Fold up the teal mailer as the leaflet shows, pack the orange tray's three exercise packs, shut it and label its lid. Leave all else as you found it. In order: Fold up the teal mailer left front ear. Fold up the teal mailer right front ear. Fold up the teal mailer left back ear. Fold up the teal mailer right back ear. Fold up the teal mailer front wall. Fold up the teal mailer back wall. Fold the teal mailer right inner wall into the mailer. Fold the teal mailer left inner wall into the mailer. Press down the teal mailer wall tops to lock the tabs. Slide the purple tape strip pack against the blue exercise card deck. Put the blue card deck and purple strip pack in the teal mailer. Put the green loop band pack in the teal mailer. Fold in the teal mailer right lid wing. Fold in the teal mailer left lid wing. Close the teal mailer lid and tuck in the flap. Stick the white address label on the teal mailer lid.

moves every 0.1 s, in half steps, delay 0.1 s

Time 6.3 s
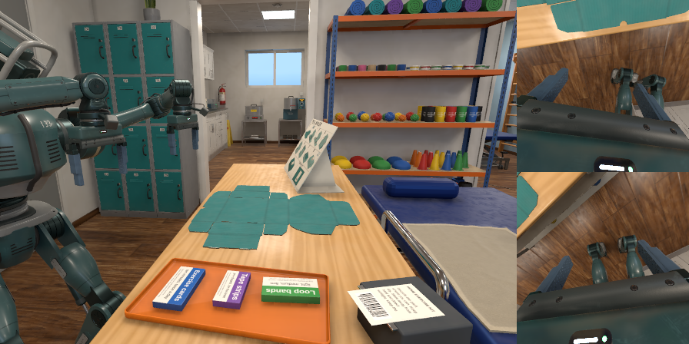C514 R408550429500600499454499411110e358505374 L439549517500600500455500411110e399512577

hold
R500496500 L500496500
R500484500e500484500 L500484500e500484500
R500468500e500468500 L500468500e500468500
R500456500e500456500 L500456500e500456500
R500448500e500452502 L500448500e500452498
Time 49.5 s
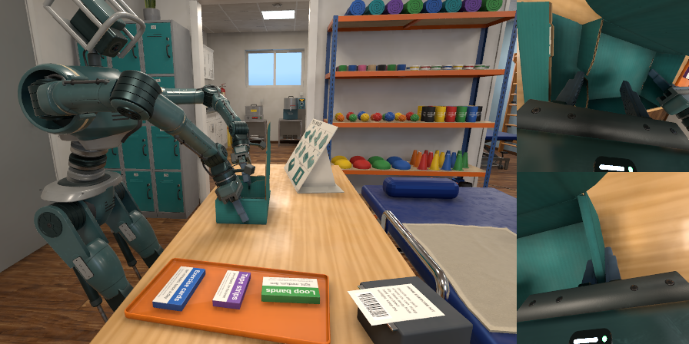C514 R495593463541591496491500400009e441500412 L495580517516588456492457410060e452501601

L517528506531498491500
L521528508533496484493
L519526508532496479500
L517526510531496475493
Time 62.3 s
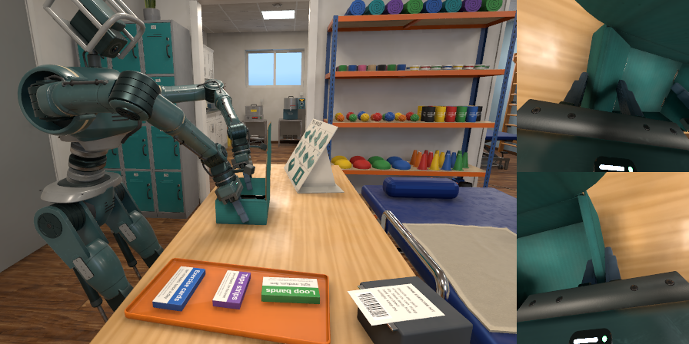C514 R495593462541591496491499400009e441500412 L499586518525595479492480402049e458496588

L511530509526500475493e509524471
L509522513516498484500e505528487
L505514513505498493493e499518508
L504508520e496504517
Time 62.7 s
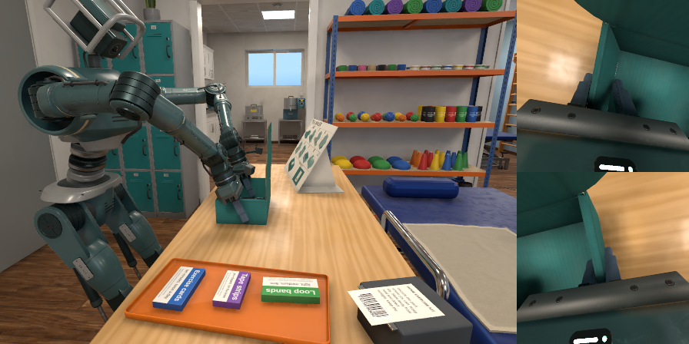C514 R495593463541591496491499400009e441500412 L501590519540591496491500400036e460500581

L502508518500500500493
hold
L501504508500500502493
L501508506
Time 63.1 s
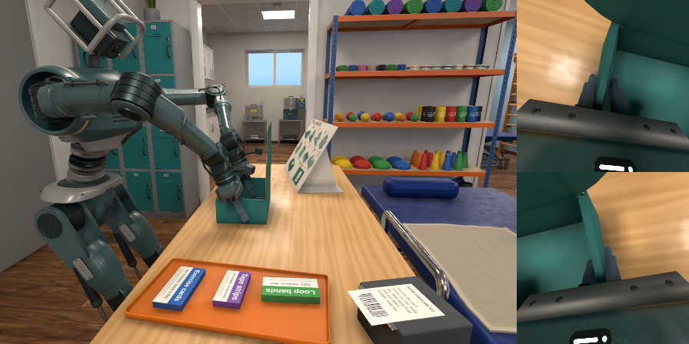C514 R495593464541591496491499400009e441500412 L502591522541591496492500400023e460501583

L500512504500500500493
L500512504502500500500
L500510500500500502495
hold
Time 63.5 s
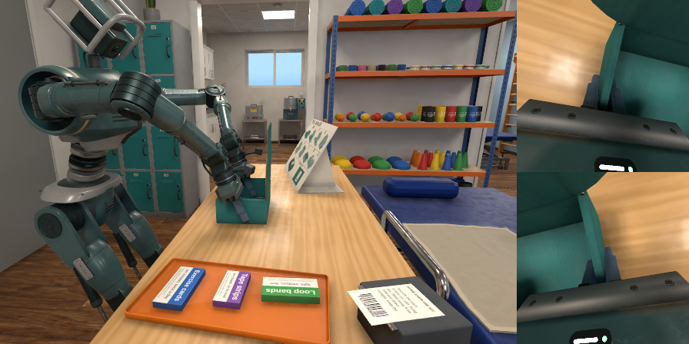C514 R495593463541591496491499400009e441500413 L502592523541591496492500400013e459501584

L500510498500500502496
hold
hold
hold
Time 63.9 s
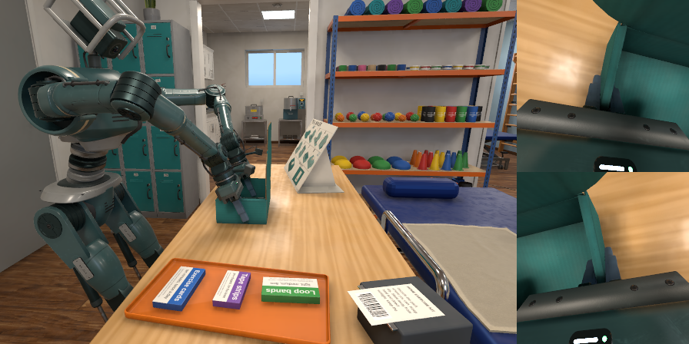C514 R495593463541591496491499400009e441500412 L502592523541591497492500400009e459501584

L500508496500500502497
L500508496500500502497
L500508496500502500497
hold
